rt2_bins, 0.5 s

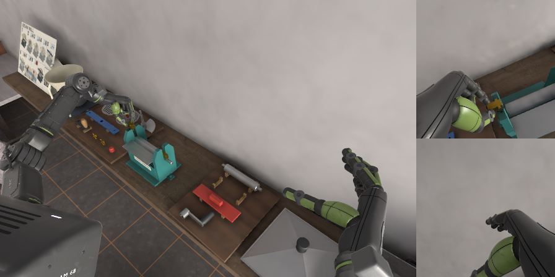R 435 -160 487, 38 90 -19, 91 -34 22, 96, tips 15 -12 123, 21 106 124, 4 106 125, -13 107 122, -28 104 102. L 488 564 172, -5 -30 -95, -100 -5 7, 1, tips 16 -36 123, 16 -58 125, 7 -45 63, -10 -43 56, -22 -42 51. Camera 116 -229 837, 52 51 -68, 68 -73 -3

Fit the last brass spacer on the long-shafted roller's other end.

0 128 128 128 128 128 128 0 128 128 128 128 128 128 128 128 128 128 128 128 128 128 128 128 128 121 128 128 128 255 128 128 128 128 128 128 128 128 128 128 128 128 128 128 128
